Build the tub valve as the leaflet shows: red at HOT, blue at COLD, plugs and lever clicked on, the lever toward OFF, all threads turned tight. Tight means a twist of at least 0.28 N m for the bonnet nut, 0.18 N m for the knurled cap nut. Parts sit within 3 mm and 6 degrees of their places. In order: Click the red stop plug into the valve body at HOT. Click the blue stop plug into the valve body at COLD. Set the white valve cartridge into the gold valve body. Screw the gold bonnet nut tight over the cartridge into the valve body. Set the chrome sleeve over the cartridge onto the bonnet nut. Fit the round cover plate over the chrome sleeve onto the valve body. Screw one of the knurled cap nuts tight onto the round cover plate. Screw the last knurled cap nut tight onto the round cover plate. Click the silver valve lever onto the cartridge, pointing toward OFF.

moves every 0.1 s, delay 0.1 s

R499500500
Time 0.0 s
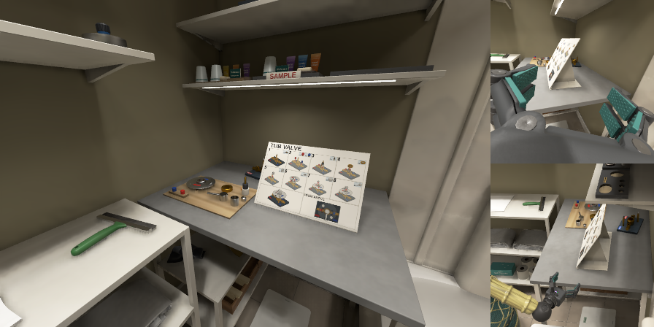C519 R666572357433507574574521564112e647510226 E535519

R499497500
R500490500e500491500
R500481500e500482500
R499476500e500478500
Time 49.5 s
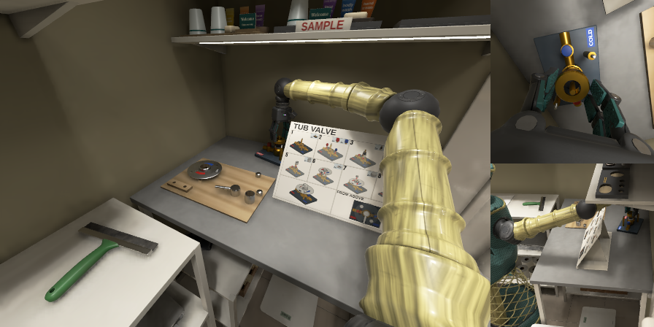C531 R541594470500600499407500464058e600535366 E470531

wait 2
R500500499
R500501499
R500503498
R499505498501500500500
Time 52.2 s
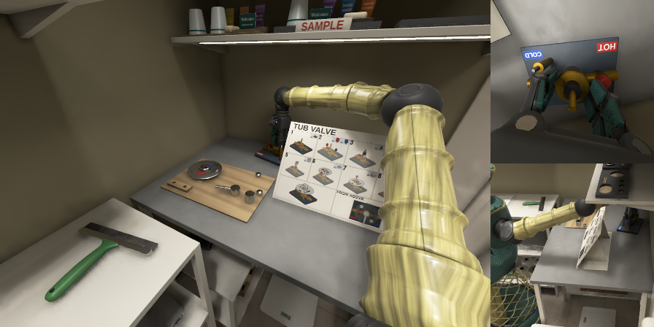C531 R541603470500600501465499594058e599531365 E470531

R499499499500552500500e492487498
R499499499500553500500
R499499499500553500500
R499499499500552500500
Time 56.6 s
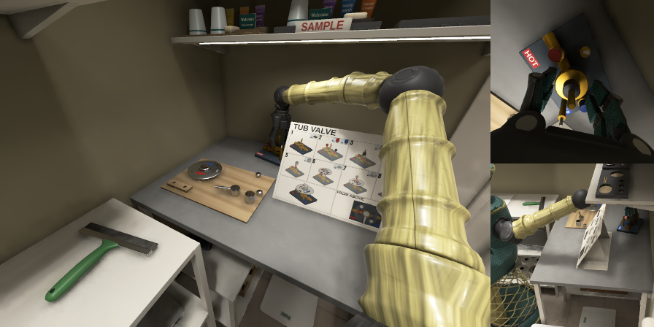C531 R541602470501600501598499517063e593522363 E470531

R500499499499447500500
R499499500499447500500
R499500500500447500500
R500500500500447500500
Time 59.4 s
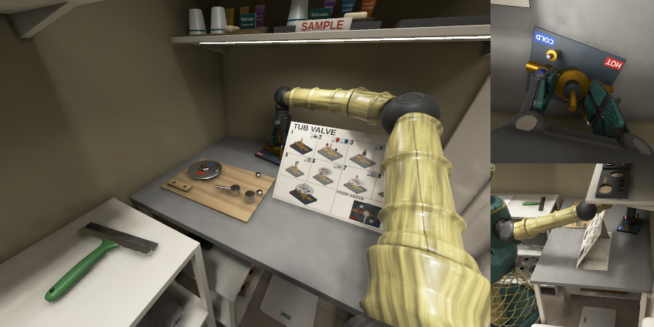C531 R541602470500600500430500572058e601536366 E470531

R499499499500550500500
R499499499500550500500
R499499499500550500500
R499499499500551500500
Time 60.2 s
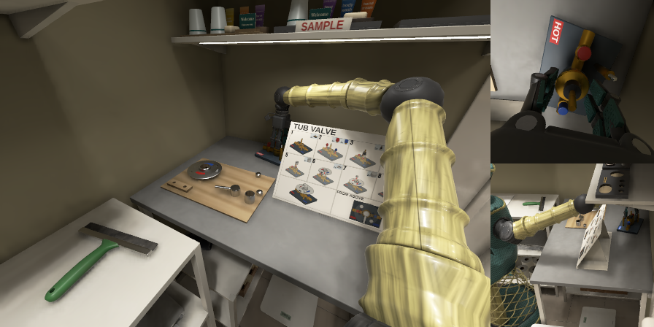C531 R541603470500600501571500570058e596528364 E470531

R499499499500553500500
R499499499500553500500
R499499499500553500500e487485498
R499499499500553500500
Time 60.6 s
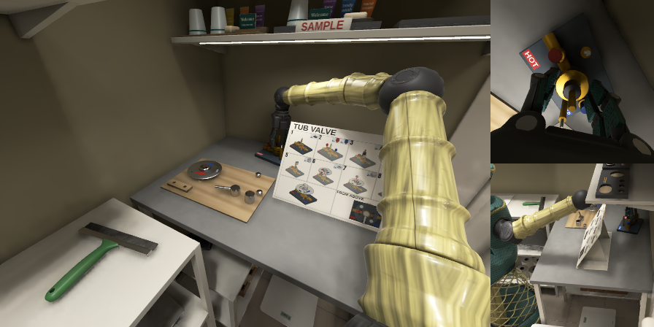C531 R541603470500600501600500497058e593523363 E470531

R499499499500553500500
R499499499500553500500
R499499499499553500500
R499499499499553500500e480485498
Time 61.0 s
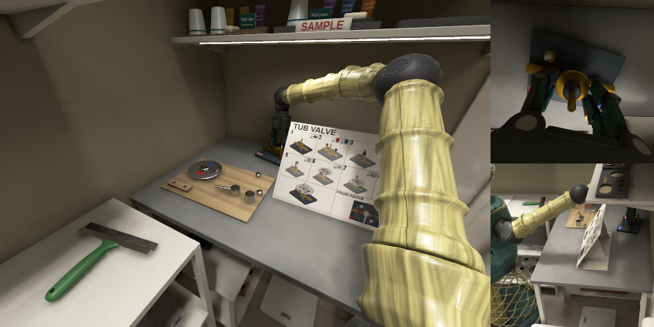C531 R541603470500600501566501425058e587516362 E470531

R499499499500553500500
R499499499500553499500
R499499499500553499500
R499499499500553499500
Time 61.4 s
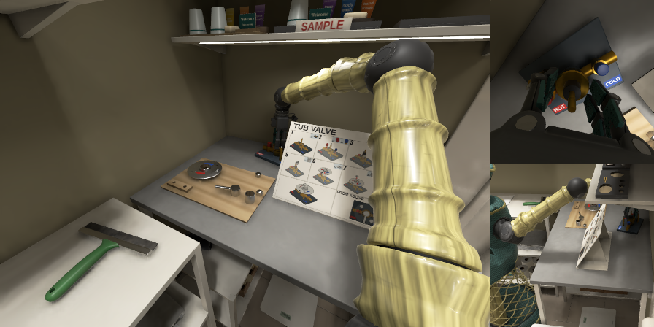C531 R541603470500600501490501400058e579510361 E470531

R499499499499553500500e473486498
R500499499500553500500
R499499499500545499500
R499499499500529499500
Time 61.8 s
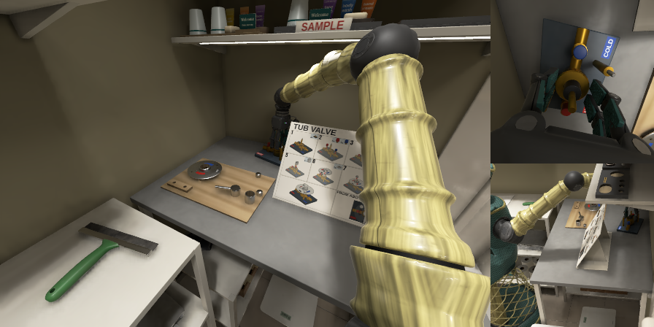C531 R541603470500600501422500437058e568504360 E470531

R499499499500515500500
R500499499500506500500
hold
hold
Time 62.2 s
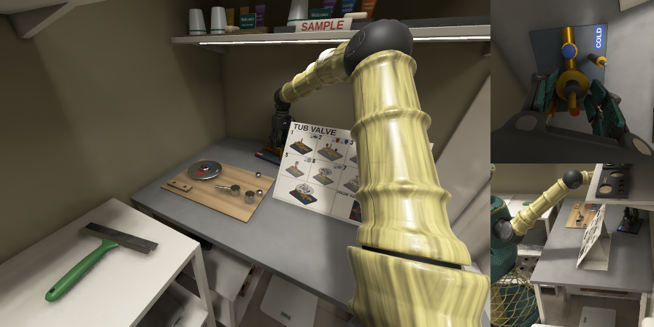C531 R541603470500600501411500455058e564502359 E470531

R499499499500500500505
hold
hold
hold
R500498499500498500500
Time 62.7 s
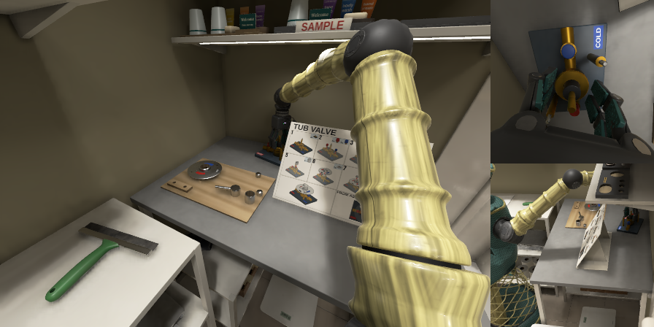C531 R541603470500600501411500455063e564502360 E470531

R500497499500495500500
R500497499500485499500
R499498500500467499500
R500499500500453500500
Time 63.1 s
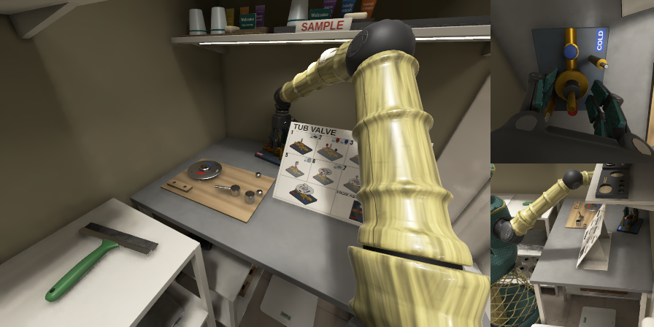C531 R541602470500600501416500446063e566502359 E470531

R501499500500448500500
R500499500500448500500e522512502
R499499499500448500500
R499499499500448500500
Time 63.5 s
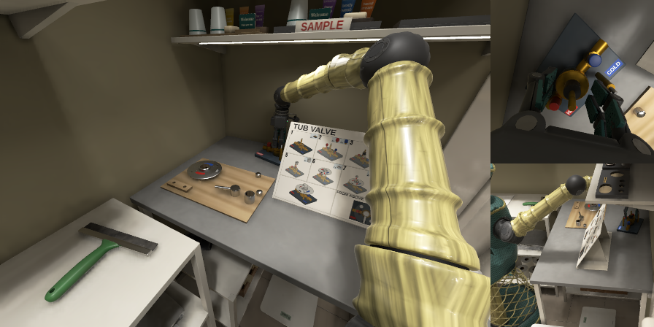C531 R541602470500600501476501403063e576508360 E470531

R500500499500449500500
R500500500500449500500
R499500500500448500500e514514503
R500499499500448500500
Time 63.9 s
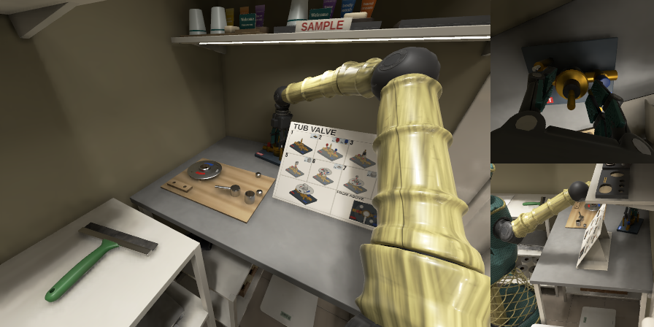C531 R541602470500600501553501415063e585514362 E470531

R499499499500448500500
R500499499500448500500
R500500500500448500500
R499500499499448500500
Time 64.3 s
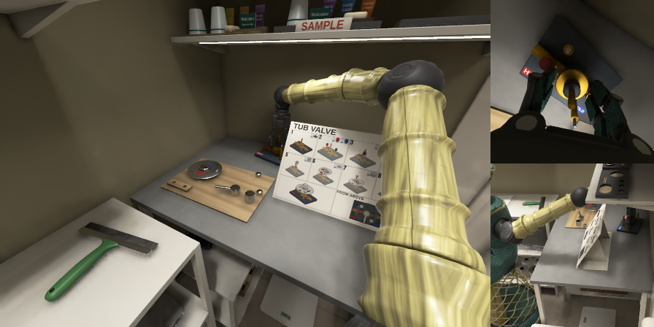C531 R541601470500600501598500479063e591520363 E470531

R499499499500448500500e507510503
R500499499500448500500
R499499499500448500500
R500500500500449500500
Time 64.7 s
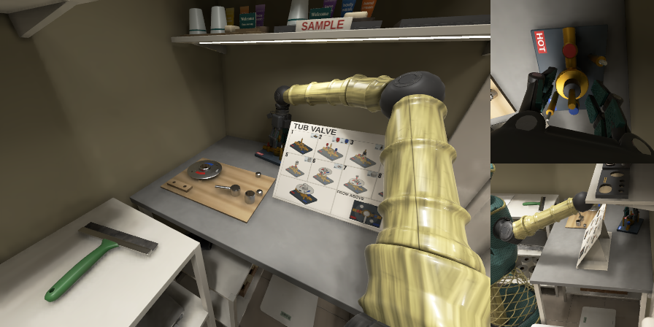C531 R541601470500600501583500556063e595525364 E470531

R500500500500448500500
R499499499500448500500
R499499499500448500500
R499500500500448500500
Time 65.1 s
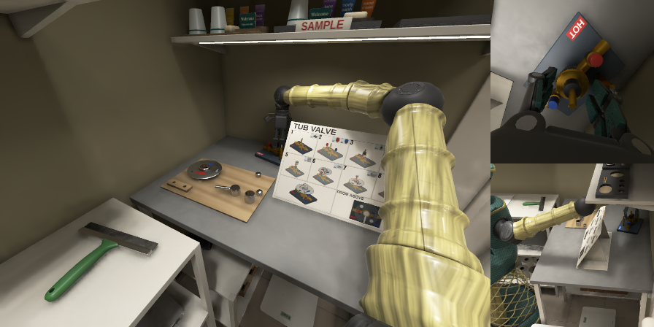C531 R541602470500600501518500598063e599531365 E470531

R499500499500448500500
R499501499500448500500
R499500499500448500500e502505502
R499500500500455500500
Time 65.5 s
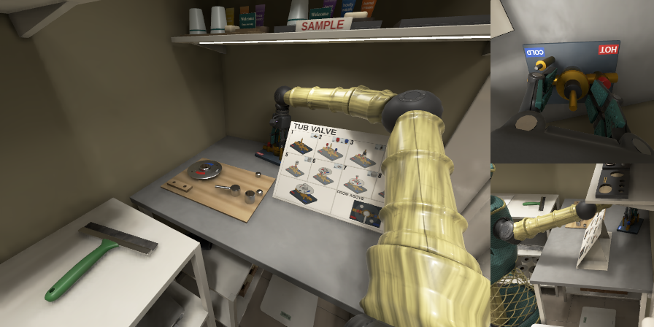C531 R541602470500600500442499582063e601535365 E470531

R498500499500470500500
R499501499500485500500
hold
hold
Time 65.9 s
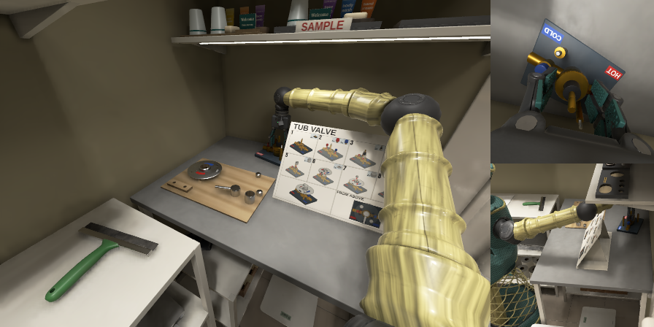C531 R541603470500600500411499545063e602537366 E470531

R500498499500500500493
hold
hold
hold
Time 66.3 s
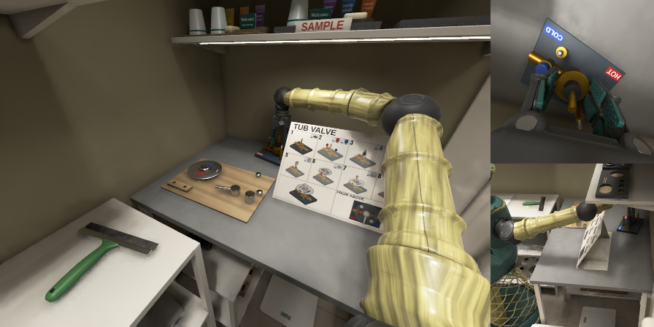C531 R541603470499600500410499544058e602537366 E470531

R499500500500503499497
R499501500500519499490
R499502500500539500500
R500503500500546500510
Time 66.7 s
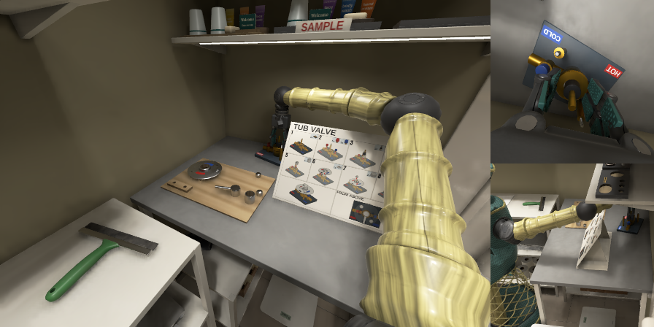C531 R541602470500600500416500555046e601536366 E470531

R500503499500529500500
hold
hold
R500500500
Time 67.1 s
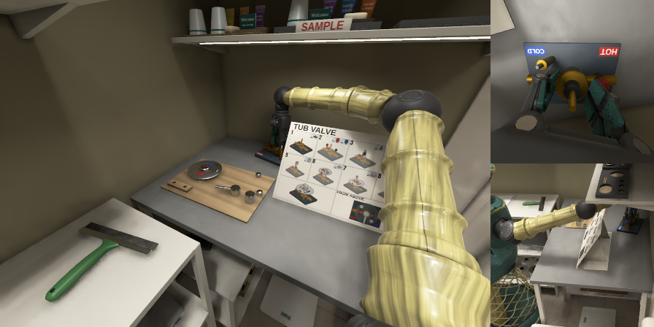C531 R541602470500600501447499585056e601535366 E470531

hold
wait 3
R499500499500500500507
hold
hold
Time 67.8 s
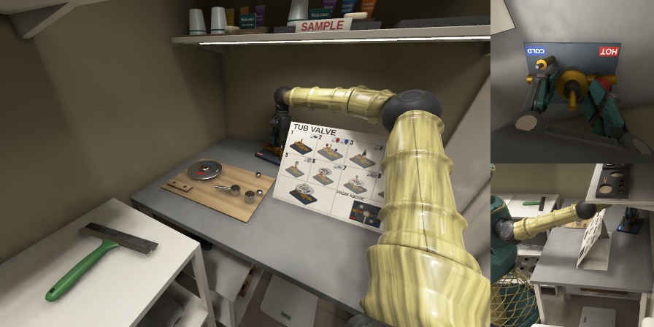C531 R541602470500600500447500585061e601535365 E470531

hold
R500498500500499500500
R499498500500483500500
R499499500500462500500
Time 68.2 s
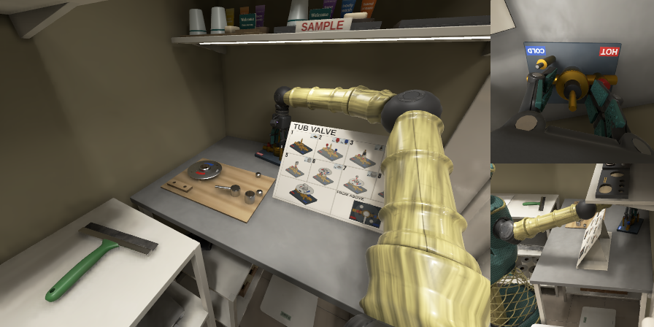C531 R541602470500600500443500582063e601535366 E470531

R499500500500452500500
R499500500500450500500
R499500499500449500500
R500501499501449500500
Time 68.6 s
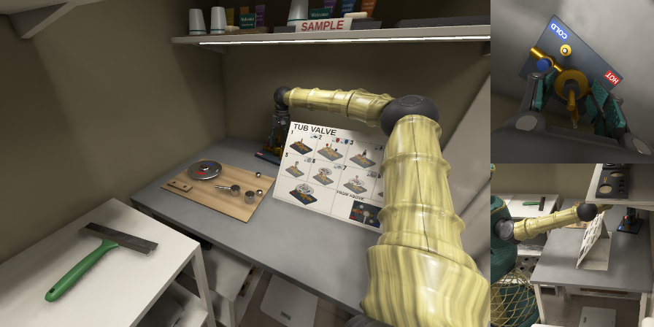C531 R540602470500600500403500524063e601538366 E470531

R500501499500458500500
R500501500500474499500
R499501500500486499500
hold
